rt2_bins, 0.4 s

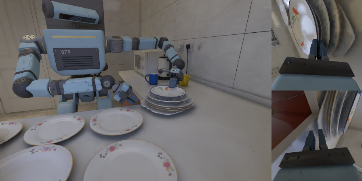R 511 309 857, 14 78 -61, 11 60 79, 14. L 478 552 904, 53 -53 -67, -47 47 -75, 6. Camera 1159 142 1130, -92 25 -31, 26 96 -1

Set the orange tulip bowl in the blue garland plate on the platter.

0 128 128 128 128 128 128 218 128 127 127 130 130 128 207
